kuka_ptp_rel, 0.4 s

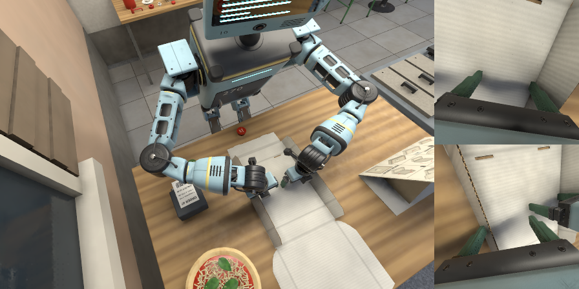R joints 104 36 -84 98 87 -72 61, 518 -95 63, 1 34 -94, 0 94 34, 92. L joints 107 19 -94 88 79 -82 70, 517 59 15, 1 0 -100, 0 100 0, 100. Torso joints 385. Base. Camera 690 -329 835, -49 16 -86, 37 93 -4

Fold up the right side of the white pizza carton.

R: PTP_REL {A1 -0.27, A2 -1.47, A3 -0.13, A4 -0.68, A5 -0.66, A6 0.19, A7 0.81}
R: GRIP(90.4)
